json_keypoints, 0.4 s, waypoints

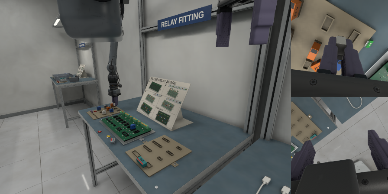R 329 -359 462, 0 0 -100, 0 -100 0, 94. L -13 537 57, 0 0 -100, 73 -69 0, 14. Base. Camera 94 -671 443, 11 95 -28, 99 -13 -4
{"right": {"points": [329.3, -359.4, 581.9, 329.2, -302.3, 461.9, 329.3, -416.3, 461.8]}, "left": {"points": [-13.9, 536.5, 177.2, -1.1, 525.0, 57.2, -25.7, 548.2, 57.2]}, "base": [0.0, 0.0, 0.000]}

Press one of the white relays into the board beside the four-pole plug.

{"right": {"points": [329.3, -359.6, 582.0, 329.3, -302.6, 462.1, 329.3, -416.6, 462.0]}, "left": {"points": [4.1, 457.9, 195.5, 14.2, 457.7, 75.5, -5.8, 457.3, 75.5]}, "base": [0.1, 0.0, 0.000]}
